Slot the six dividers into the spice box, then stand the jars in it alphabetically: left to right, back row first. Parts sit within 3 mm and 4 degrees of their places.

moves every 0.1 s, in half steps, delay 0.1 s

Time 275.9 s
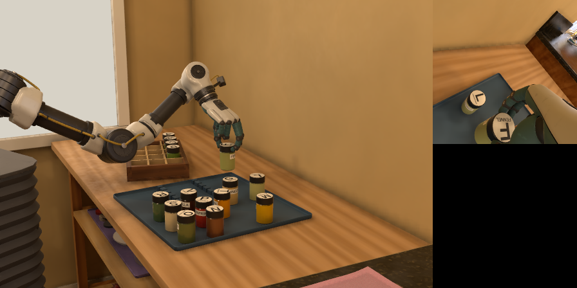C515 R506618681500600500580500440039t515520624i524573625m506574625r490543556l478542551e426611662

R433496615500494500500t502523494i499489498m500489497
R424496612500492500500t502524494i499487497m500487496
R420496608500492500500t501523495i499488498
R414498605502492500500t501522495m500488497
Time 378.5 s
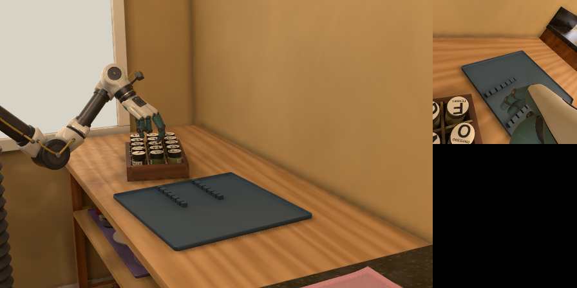C515 R452621714507599512585500447059t515510624i524584626m506584625r490540565l478539557e377626689

R558490396488480505500l500500502
R544494391488480505500
R532496389488482505500
R523496399488484503500
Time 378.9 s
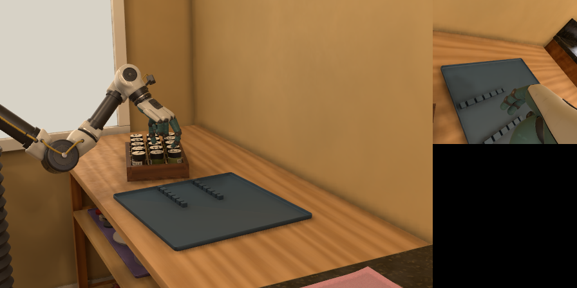C515 R463621689501600503592500461059t515510624i524584626m506584625r490540566l478539559e387623665

R512496418490488503500
R505496449494492501500
R500496478498496500500
R498496496
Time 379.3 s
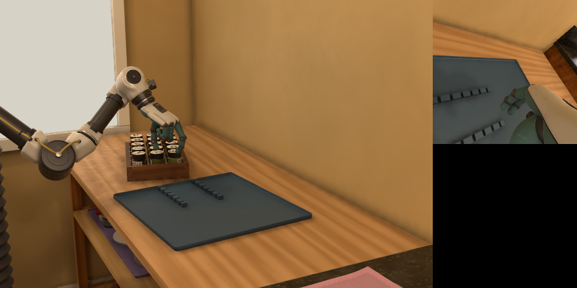C515 R464621680500600500594500466059t515510624i524584626m506584625r490540566l478539559e389620649

hold
hold
hold
hold
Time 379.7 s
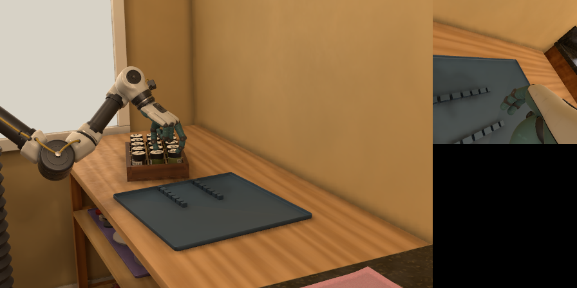C515 R464621680500600500594500466059t515510624i524584626m506584625r490540566l478539559e389620649

hold
hold
hold
hold
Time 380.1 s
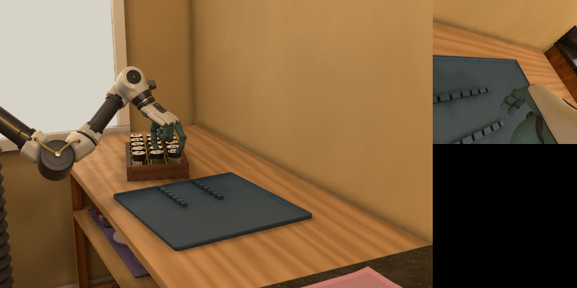C515 R464621680500600500594500466059t515510624i524584626m506584625r490540566l478539559e389620649

hold
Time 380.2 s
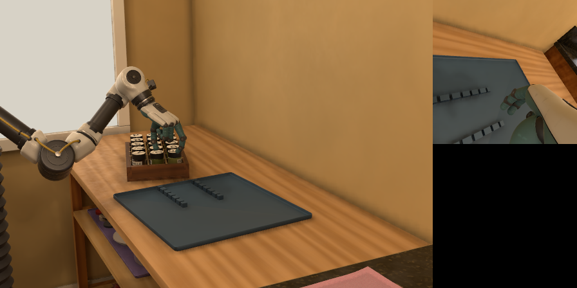C515 R464621680500600500594500466059t515510624i524584626m506584625r490540566l478539559e389620649

hold
hold
hold
hold
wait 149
done
